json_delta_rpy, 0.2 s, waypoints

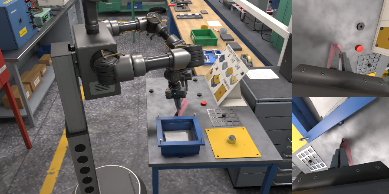R 475 -110 952, 18 -12 -98, -82 53 -22, 4. L 597 68 953, 18 -12 -98, 82 -53 22, 9. Base. Camera -44 -1238 1814, 23 81 -54, 96 -29 -3

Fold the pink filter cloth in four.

{"right": {"position": {"x": -48.6, "y": 31.9, "z": -52.5}, "rotation": {"roll": -3.8, "pitch": -5.7, "yaw": 0.2}, "grip": 0.05}, "left": {"position": {"x": -50.0, "y": 32.1, "z": -52.9}, "rotation": {"roll": -3.7, "pitch": -5.6, "yaw": 0.2}, "grip": 0.04}, "base": {"forward": -0.3, "left": 0.0, "turn_left": 0.1}}
